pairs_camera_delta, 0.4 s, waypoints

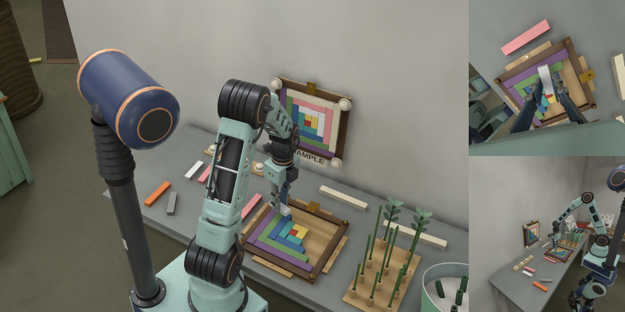R 143 146 1531, 2 76 65, 72 -47 51, 22. Base. Camera 1205, -3 -76 -65

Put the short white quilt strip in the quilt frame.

position x=+78 y=+17 z=+7 rotation rx=-0.4 ry=-9.2 rz=-8.4 grip=-9 | base forward=+0 left=+0 turn_left=+0.0
